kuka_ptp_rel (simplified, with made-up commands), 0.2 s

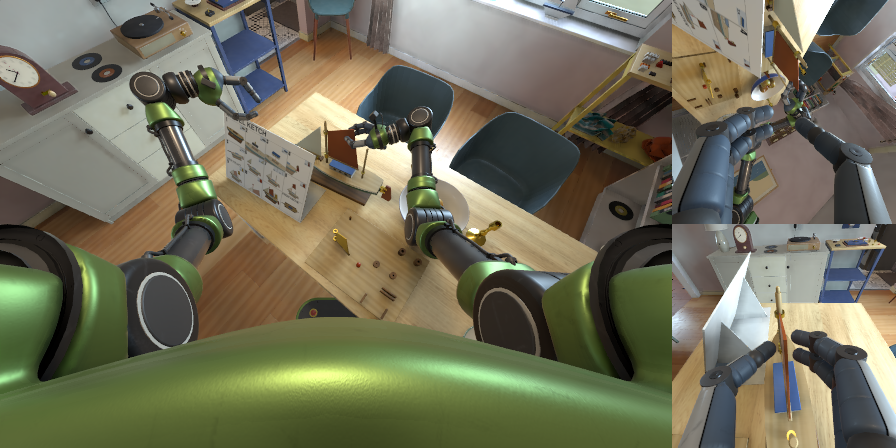R joints 4 33 67 72 -106 20, 715 -53 1080, 50 76 -43, 84 -54 3, 17, tips 0 -18 145, 12 16 146, -12 17 146. L joints 23 38 81 83 -85 159, 678 241 1228, 4 -84 -54, 77 -32 55, 24, tips 0 21 145, 12 -20 146, -12 -19 146. Torso joints 707. Base. Head 0 66. Camera 95 1 1689, 40 0 -91, 0 -100 0

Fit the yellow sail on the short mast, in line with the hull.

R: PTP_REL {A1 2.73, A2 -2.46, A3 4.98, A4 2.52, A5 -2.17, A6 -0.82}
R: GRIP(18.7)
R: SET_index({index_x 0.0, index_y 1.2, index_z 0.1})
L: PTP_REL {A1 0.00, A2 0.02, A3 -0.06, A4 0.00, A5 0.01, A6 -0.03}
L: GRIP(23.3)
